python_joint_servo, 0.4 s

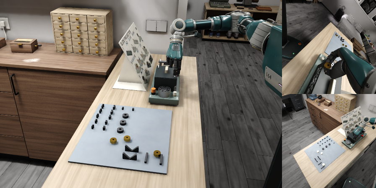R joints 109 102 -114 104 121 -76 -80, 344 -406 146, 2 0 -100, 25 97 1, 18, tips 15 30 124, 23 62 125, 7 63 125, -10 43 56, -22 42 51. Torso joints 772. Base. Camera 672 781 695, -11 -87 -49, -99 12 2
arm.servo_j([1.895, 1.788, -1.982, 1.813, 2.118, -1.321, -1.392])
arm.gripper.move(0.018)
arm.move_thumb(0.015, 0.030, 0.124)
arm.move_index(0.023, 0.062, 0.125)
arm.move_middle(0.007, 0.063, 0.125)
arm.move_ring(-0.010, 0.043, 0.056)
arm.move_little(-0.022, 0.042, 0.051)
torso.move(0.772)
base.move(0.000, 0.000, 0.000)

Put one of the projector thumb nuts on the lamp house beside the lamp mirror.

arm.servo_j([1.893, 1.788, -1.986, 1.812, 2.117, -1.317, -1.394])
arm.gripper.move(0.003)
arm.move_thumb(0.017, 0.044, 0.120)
arm.move_index(0.022, 0.055, 0.123)
arm.move_middle(0.006, 0.057, 0.123)
arm.move_ring(-0.011, 0.042, 0.056)
arm.move_little(-0.021, 0.041, 0.052)
